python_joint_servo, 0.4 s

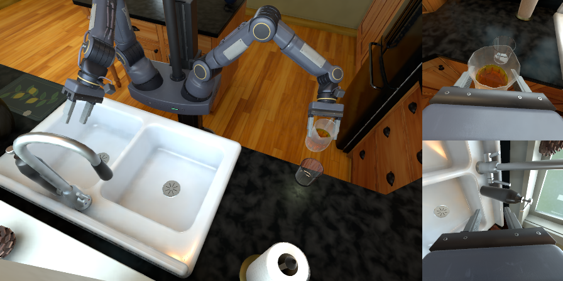R joints -63 33 -43 88 -41 45 150, 577 -82 247, 70 -25 -67, 67 -11 74, 53. L joints 69 22 -18 76 65 65 71, 298 727 128, 78 12 -61, 11 -99 -4, 79. Torso joints 518. Camera 908 455 779, -57 -15 -81, -28 96 2
right.servo_j([-1.107, 0.571, -0.748, 1.543, -0.720, 0.788, 2.613])
right.gripper.move(0.053)
left.servo_j([1.205, 0.389, -0.320, 1.322, 1.126, 1.135, 1.237])
left.gripper.move(0.079)
torso.move(0.518)

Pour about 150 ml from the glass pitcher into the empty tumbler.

right.servo_j([-1.108, 0.571, -0.749, 1.543, -0.720, 0.788, 2.614])
left.servo_j([0.966, 0.275, -0.400, 1.439, 0.870, 0.789, 1.502])
left.gripper.move(0.069)
